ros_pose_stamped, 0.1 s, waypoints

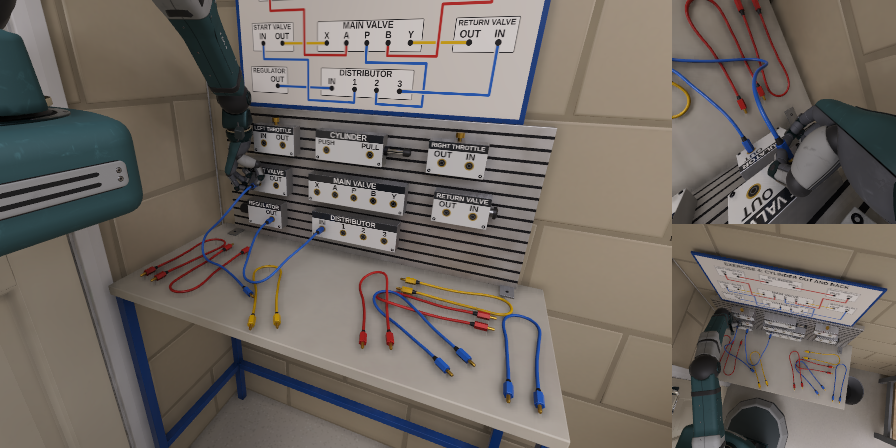R 671 228 165, 38 -49 -78, -20 78 -59, 0, tips 19 36 105, 19 57 107, 6 45 62. Camera -61 -391 466, 82 42 -39, 47 -88 2
pose: {position: {x: 0.6707, y: 0.2278, z: 0.1653}, orientation: {x: -0.157, y: 0.931, z: -0.290, w: 0.153}}
gripper: {position: 0.0003}
thumb: {thumb_x: 0.0195, thumb_y: 0.0360, thumb_z: 0.1048}
index: {index_x: 0.0192, index_y: 0.0574, index_z: 0.1074}
middle: {middle_x: 0.0064, middle_y: 0.0451, middle_z: 0.0623}

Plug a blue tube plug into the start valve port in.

pose: {position: {x: 0.6814, y: 0.2318, z: 0.1696}, orientation: {x: -0.160, y: 0.928, z: -0.286, w: 0.180}}
gripper: {position: 0.0000}
thumb: {thumb_x: 0.0204, thumb_y: 0.0519, thumb_z: 0.0968}
index: {index_x: 0.0232, index_y: 0.0394, index_z: 0.0943}
middle: {middle_x: 0.0064, middle_y: 0.0451, middle_z: 0.0622}
